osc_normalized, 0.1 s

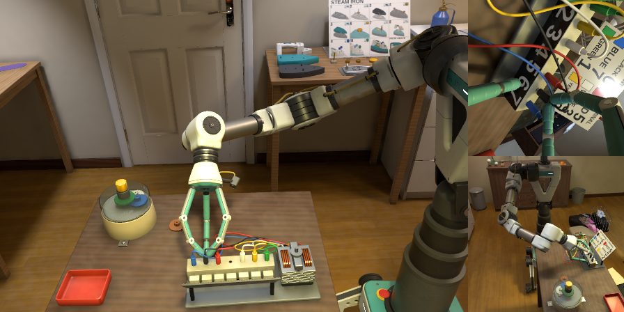R 624 200 76, -4 79 -61, -10 61 79, 33, tips 0 -47 199, 7 9 197, -7 7 196. Camera 506 773 719, 6 -83 -56, -100 -5 -4

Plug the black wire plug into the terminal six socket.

[0.001, -0.009, -0.019, 0.000, 0.000, 0.000, 0.80, 0.000, 0.000, 0.000, 0.000, 0.000, 0.000, 0.000, 0.000, 0.000]
